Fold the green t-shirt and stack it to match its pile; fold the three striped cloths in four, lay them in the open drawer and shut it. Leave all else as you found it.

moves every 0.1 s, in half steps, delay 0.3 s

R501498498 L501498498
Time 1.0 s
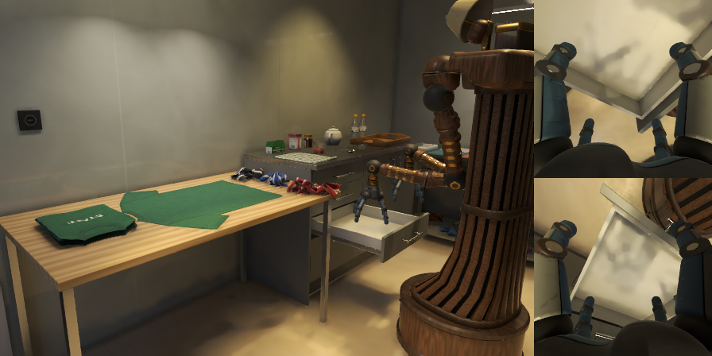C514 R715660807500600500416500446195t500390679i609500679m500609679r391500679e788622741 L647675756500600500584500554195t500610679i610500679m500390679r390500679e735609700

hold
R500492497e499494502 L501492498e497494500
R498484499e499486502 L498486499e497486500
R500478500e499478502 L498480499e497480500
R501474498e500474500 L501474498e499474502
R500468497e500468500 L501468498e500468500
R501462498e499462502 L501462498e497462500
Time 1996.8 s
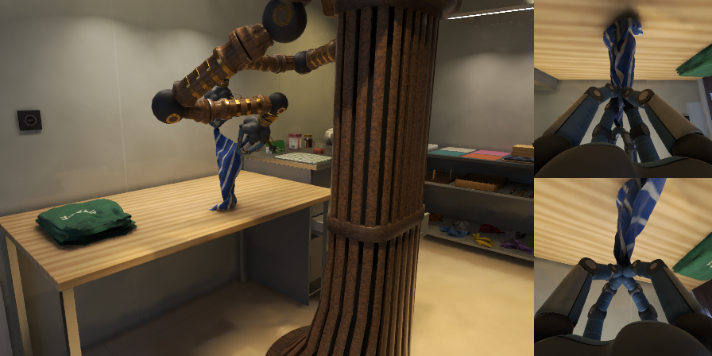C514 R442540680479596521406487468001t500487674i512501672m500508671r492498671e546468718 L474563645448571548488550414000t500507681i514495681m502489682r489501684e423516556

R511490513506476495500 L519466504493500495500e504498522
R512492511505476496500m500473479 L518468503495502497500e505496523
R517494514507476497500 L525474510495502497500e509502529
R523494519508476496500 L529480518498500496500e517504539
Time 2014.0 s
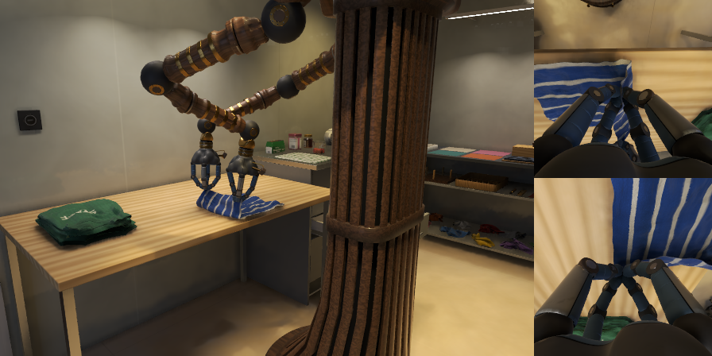C514 R431611667495599490502490401001t500487674i512501673m500508671r492497671e528499696 L471611627482598502502502400000t500507680i514495681m502489683r489501684e414493567

R529492525494500505500e534500524 L529492525494500505500e527504551
R529490528494500505500 L528492527495500507500e528504547
R531492529495500504500 L529492528497500505500e529506542
R530492526495500504500 L529492528497500505500e530506541
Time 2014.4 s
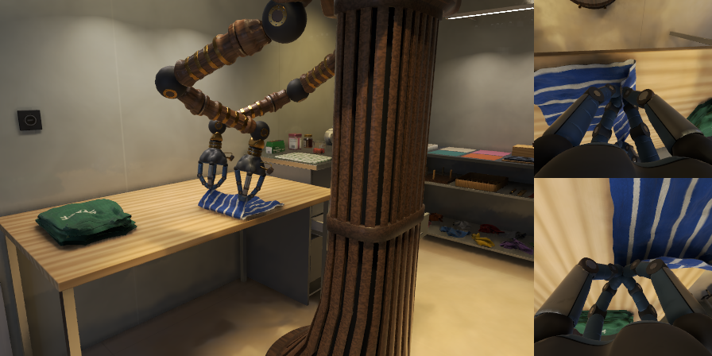C514 R436611672488598483503483402001t500487674i512501673m500508671r492497671e539501703 L477611632476597494502495400000t500507680i514495681m502489683r489501684e421496580

R529492525494500505500 L529492525497500505500e532506542
R529492525494500505500 L527494524494500505500i449505457e532506542
R529494525497500505500 L529494525495500504500e533506540
R529500525498500503500 L530500526496498502500
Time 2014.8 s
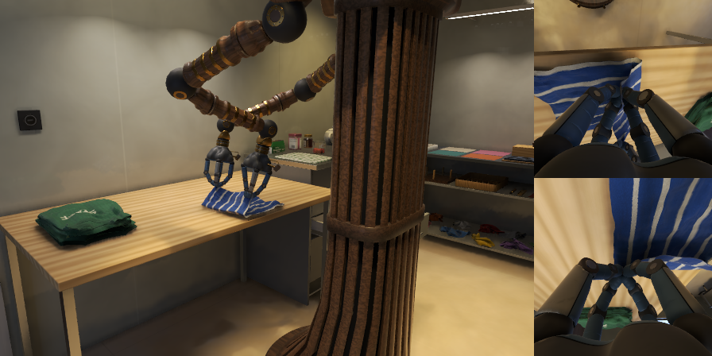C514 R441609677485597479503479402001t500487674i512501673m500508671r492497671e548501709 L482610638473596491503492400000t500507680i514495681m502489683r489501684e427497590

R530506526 L529506528
R531510529497500500500 L528510527497500500500
R529510528 L529510528
R529510528499500502500 L530510526497500500500
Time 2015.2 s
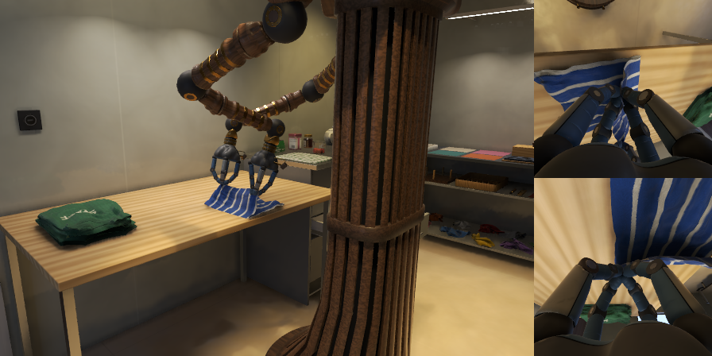C514 R448609684480595475504476403001t500487674i512501673m500508671r492497671e558502713 L489609645469594487504487401000t500507680i514495681m502489683r489501684e434498599

R530510526 L530510526e537506531
R530508526499500502500 L529510528500500500500
R526508526 L526508526498500499500
R515504513 L515504513
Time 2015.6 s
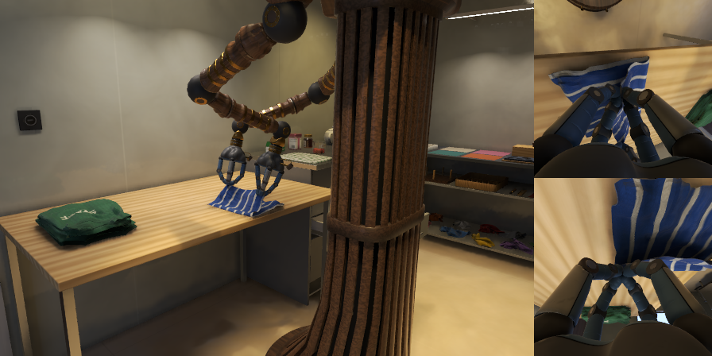C514 R454611691480594474504474404001t500487674i512501673m500508671r492497671e566505715 L495611652469594484504484401000t500507680i514495681m502489683r489501684e442502605

Re494496501 L506500502
hold
R500498497
R501498498
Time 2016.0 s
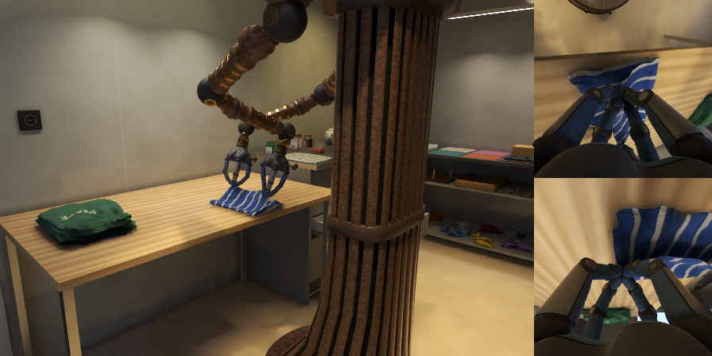C514 R460613697479594473505473404001t500487674i512501673m500508671r492497671e571506715 L501613657469594482504483402000t500507680i514495681m502489683r489501684e449503610

hold
hold
hold
R500498497
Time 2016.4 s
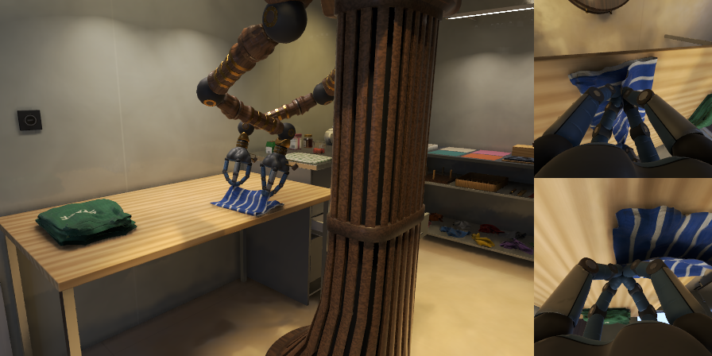C514 R460613697479594473505474404001t500487674i512501673m500508671r492497671e571505716 L501613657470594483504483402000t500507680i514495681m502489683r489501684e449503610

hold
hold
R506504502503500500500 L507504505496500502500
R512512504505500496500 L515510510495500504500
R514514505505500496500 L518514513495498504500
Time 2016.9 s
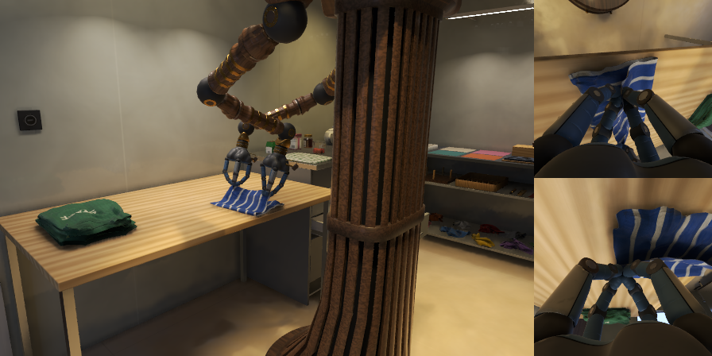C514 R460613697479594473505474404001t500487674i512501673m500508671r492497671e571505716 L501613657470594483504483402000t500507680i514495681m502489683r489501684e449503610

R512514504505500496500 L518514513495498504500
R512514504506500495500 L518512513495500504500
R512514504508500496500 L516512512495500504500
R512514504507500497500 L516512512493500503500e541504522
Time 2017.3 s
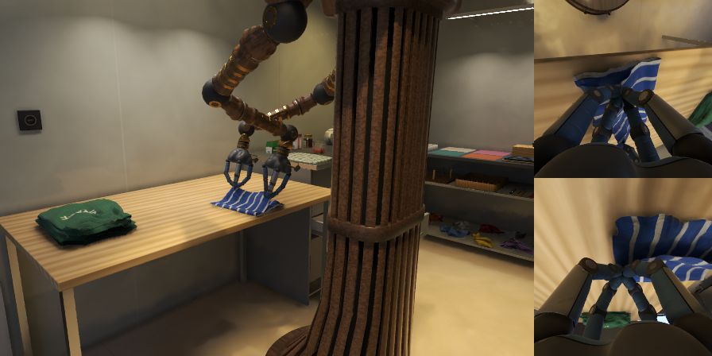C514 R461615698480595475504476403001t500487674i512501673m500508671r492497671e571505716 L503615659468593480505480402000t500507680i514495681m502489683r489501684e454505613

R513514502505500496500 L517512510493500503500e543504523
R513516502507500493500 L516514512495500504500
R512516504511500491500 L515518510496500502500
R510516503514500490500 L513518509496498502500
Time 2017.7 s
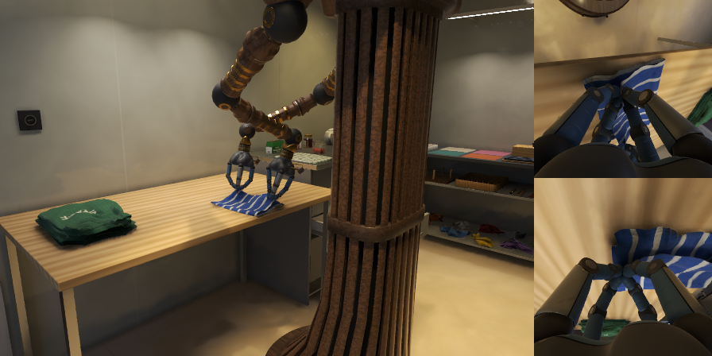C514 R464619700483597480504480402001t500487674i512501673m500508671r492497671e570505716 L507619662466590474506475403000t500507680i514495681m502489683r489501684e463507618

R509516501514500490500 L513518509494498501500
R509516501513500489500e467494491 L513518509494500501500
R510514503511500491500e469494492 L514516508496500502500
R507508500 L509508504
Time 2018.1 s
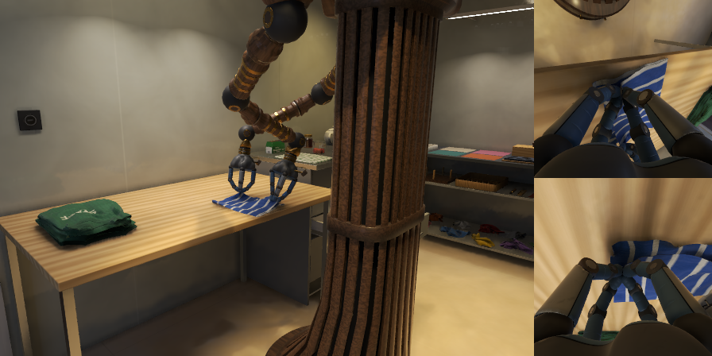C514 R467623702489599488502488401001t500487674i512501673m500508671r492497671e567505715 L510623665464588470507470405000t500507680i514495681m502489683r489501684e472509621

R503500500
R500498497501500498500 L500498497
R500498497
hold
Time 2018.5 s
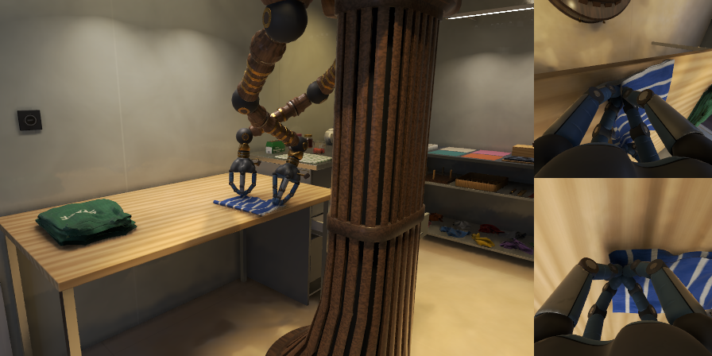C514 R469627703495600495502495400001t500487674i512501673m500508671r492497671e563504714 L513626667463587466508467406000t500507680i514495681m502489683r489501684e480511623

hold
L500498497
L499498494
hold
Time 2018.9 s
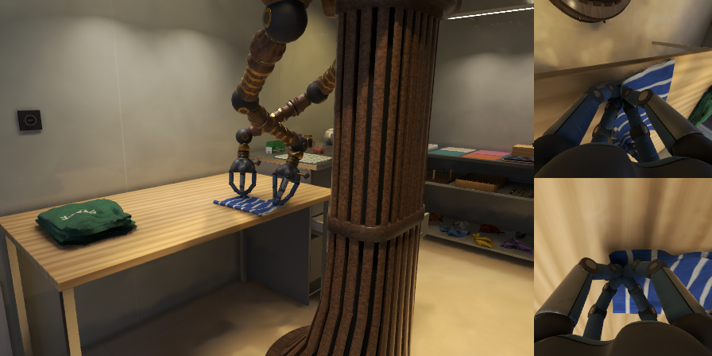C514 R469627703495600495502495400001t500487674i512501673m500508671r492497671e562504714 L513626667463587467508467406000t500507680i514495681m502489683r489501684e480511623

L500498497
hold
L500498497499500502500
hold
R501502498503500500500 L504500498
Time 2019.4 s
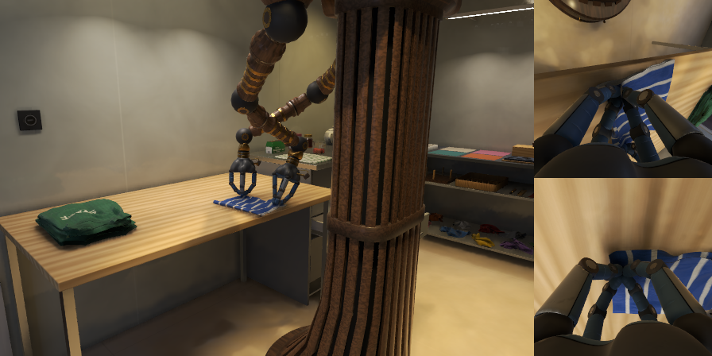C514 R469627703495600495502495400001t500487674i512501673m500508671r492497671e562504714 L512626667463587467508467406000t500507680i514495681m502489683r489501684e479511623

R501506498505500496500 L506500499
R501508498507500493500 L506500499
R501506498507500493500 L504502501
R501504498
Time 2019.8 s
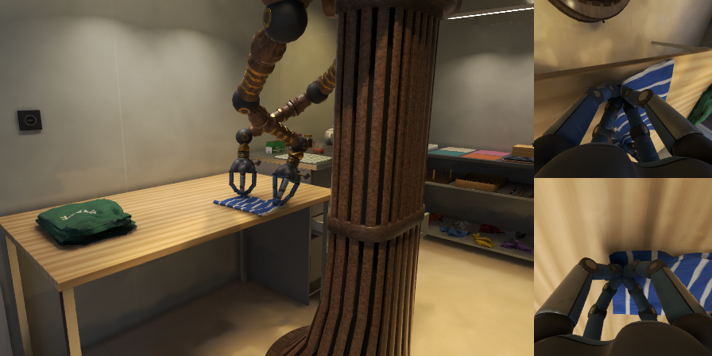C514 R469627703496600496502496400001t500487674i512501673m500508671r492497671e562504714 L513626667463586466508467406000t500507680i514495681m502489683r489501684e480511623

hold
L501498498
hold
hold
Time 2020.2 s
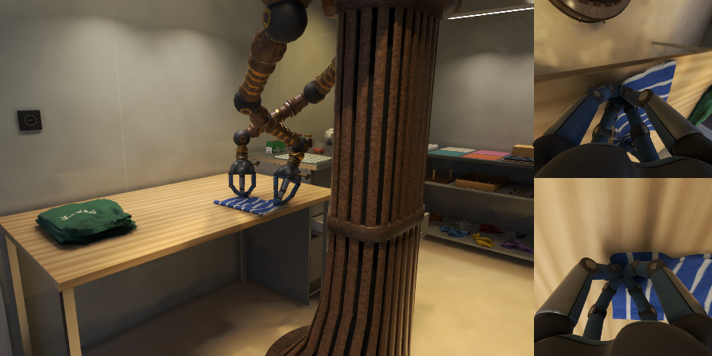C514 R470629703500600500502500400001t500487674i512500673m500507671r492497671e559504712 L514627668463586466508467406000t500507680i514495681m502489683r489501684e482512624

R501502498
R501508498
hold
Ri469500476
hold
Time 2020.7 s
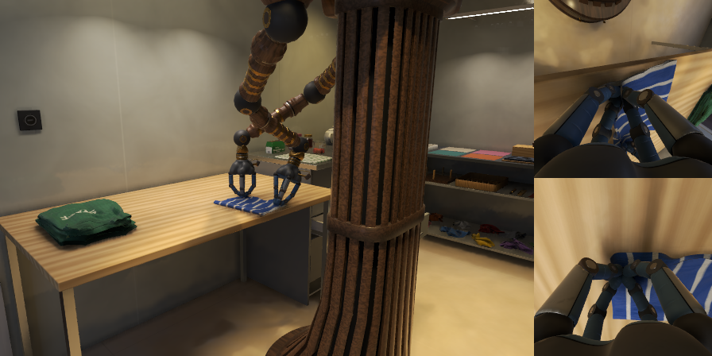C514 R470629703500600500502500400001t500487674i512500673m500507671r492497671e559504712 L514627668463586466508467406000t500507680i514495681m502489683r489501684e482512624

hold
Lt500467475i452504461m498550458r555499457
R503506500 Lt500479485i465504477m498536475r539499474
Lt500500496i489504493m498509491r509499493
R504506501t500520486i471500478m500475481r526503480 Lt500501499i494504498m498504496r503499496
